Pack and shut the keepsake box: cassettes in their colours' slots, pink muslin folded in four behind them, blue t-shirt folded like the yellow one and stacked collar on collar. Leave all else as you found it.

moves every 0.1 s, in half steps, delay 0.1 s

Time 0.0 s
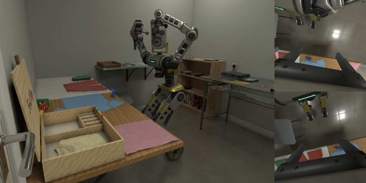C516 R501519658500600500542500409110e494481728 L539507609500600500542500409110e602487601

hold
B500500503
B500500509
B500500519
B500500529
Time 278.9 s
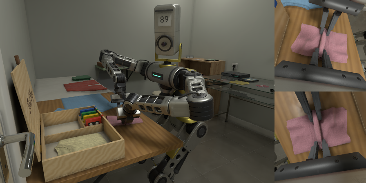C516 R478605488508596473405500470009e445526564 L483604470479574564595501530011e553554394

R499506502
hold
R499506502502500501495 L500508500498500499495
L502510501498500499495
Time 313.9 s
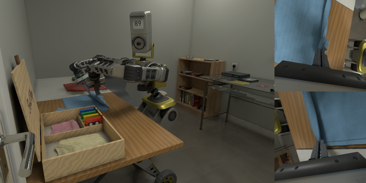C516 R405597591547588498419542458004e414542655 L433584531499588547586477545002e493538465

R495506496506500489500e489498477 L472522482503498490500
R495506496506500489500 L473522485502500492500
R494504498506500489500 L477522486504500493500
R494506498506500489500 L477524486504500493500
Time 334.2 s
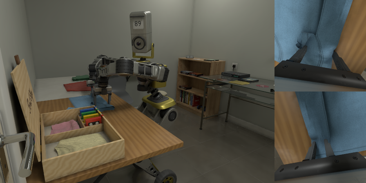C516 R419604585506599487411500453026e419542663 L440604535492600504588506546096e483532475

L492502498500500500509
L492502498
L494504498500500500504
hold
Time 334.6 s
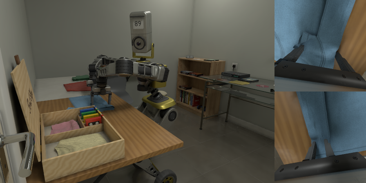C516 R419604585506599487411500454026e419542663 L438605535492600504589505546109e483532475

hold
L500504500
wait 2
R502494501 L500494500499500502494
R502482501 L500480500499500502490
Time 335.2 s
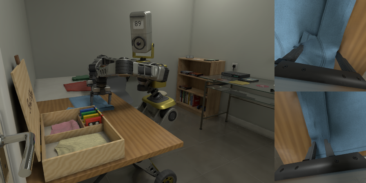C516 R419603585507599488411500453026e419542663 L438603535492600504589505546099e483532475

R500470500 L500468500500500500490
R498462499 L499462497502500501490
R492464498498500499500 L490462492506500502491
R483468494 L482468486510500501484
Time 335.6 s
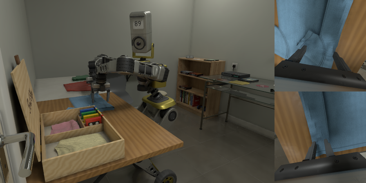C516 R418597585507599487411500454026e420541664 L437596534491599506589505546084e485529474

R467472491499498497500 L468472475512498502500
R454474487497498497500 L457476465511498504489
R444478484497498497500 L447480457511500504500
R439484482496498499500 L442484453512500502489
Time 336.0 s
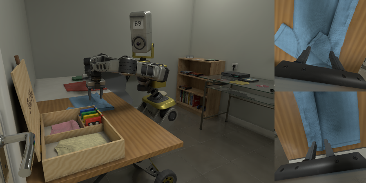C516 R409590582509598485412501452026e418539661 L428591527489598515588503547062e488531470

R439490482496498499500 L440490453514500502500
R442494483e487492477 L440492457511500504494
R446498484496498499500e487492475 L445496463511498506500
R448500485e487496475 L445498467512498508495
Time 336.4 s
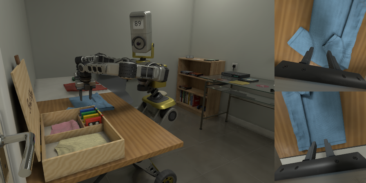C516 R396589578511598483413501451026e415538655 L415589517487596524588500548045e486536470

R449502483496500499500e487500475 L447502468512498508500
R449502483496500499500e486502472 L447502470512496508496
R452506486496498499500e488500473 L450504473513496506500
R460506487e489502475 L458506476511498506500
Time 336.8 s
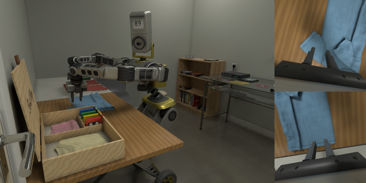C516 R385590575512597480413501450026e412538649 L404589510481593533587500550036e483541472

R470504490498500499500e492502480 L468506483507498504500
R479502493498500499500 L478504489505498504500
R490502497 L489502494
L496500499499500502497
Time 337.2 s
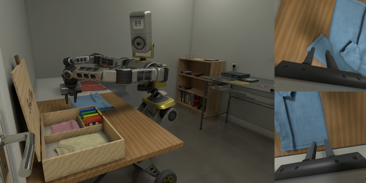C516 R380590573513597479413501450026e410538646 L399590508479591537586500550036e481543474

R500500500
hold
hold
hold
R500502500 L498500499500502500500
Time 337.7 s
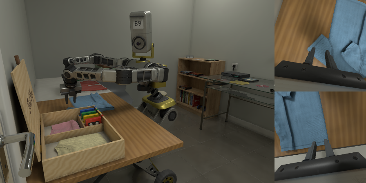C516 R380590573513597479413501450026e410538646 L399590508478591536586501550033e481543474

R498504499 L498502499498504499500
R498506499 L497504497496508499500
R498508499 L495504496494510498500
R498510499 L497506497493512496500
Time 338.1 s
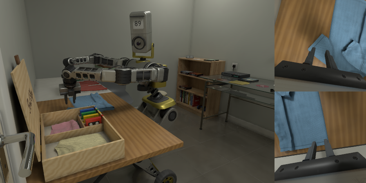C516 R379592573513597479413501450026e410539646 L398591507482592535590501545033e479543476

R498512499500500500503 L495508496493516496500
R498512499 L496508494492516498500
R496512501 L496510494490516497500
R496512501499500502500 L496510494490516497500
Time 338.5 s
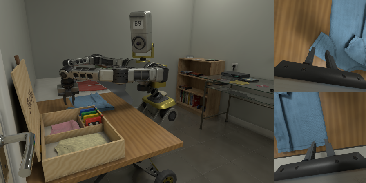C516 R379594573513597479413501450029e410540646 L397593506489595531594501533033e475543481

R498512499 L495512496492516498500
R500512500 L495512496492514498500
R499512502 L497512497492514498500
R499512502 L497514497490516497500
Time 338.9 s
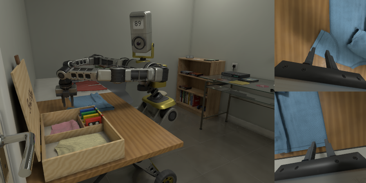C516 R378597573512597479413500450029e410541646 L396595505494596526598501522033e472544487

R499512502 L497514495490516497500
R497512501 L497514497492516498500
R497512501 L497514497492516498500
R500512500 L497516497492516499500
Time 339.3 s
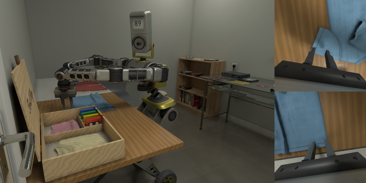C516 R378600573512597479413500450029e410542646 L395599504498598520600500509033e468545493

R499512502 L497516497492514499500
R499512502 L497516497492512499500
R499510502 L497514501494512500500
R499506502 L498512499496510501500
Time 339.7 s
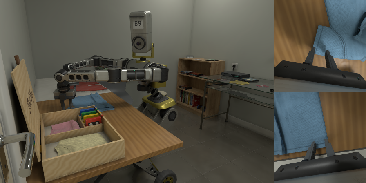C516 R378602574512597479413500450029e410543646 L395602504500599515600500500033e467546497

R500504500 L498508499
L498504499498502499500
hold
L500500500
